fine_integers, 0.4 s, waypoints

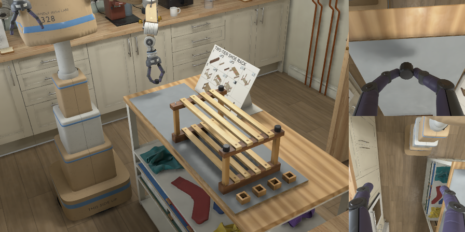R 285 -203 525, 0 0 -100, 0 100 0, 126, tips 0 -74 146, 0 74 147. L 387 431 103, 24 0 -97, 1 100 0, 21, tips 0 18 145, 0 -19 146. Base. Camera 2313 -423 1161, -76 38 -53, 47 88 -5
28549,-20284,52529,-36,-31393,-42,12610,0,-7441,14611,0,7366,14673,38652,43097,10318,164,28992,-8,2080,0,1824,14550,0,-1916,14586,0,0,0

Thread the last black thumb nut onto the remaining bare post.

28510,-20058,52599,-18,-31405,-8,12610,0,-7436,14613,0,7360,14675,38585,43263,10254,146,28986,-32,533,0,338,13932,0,301,13671,6258,-6424,-2
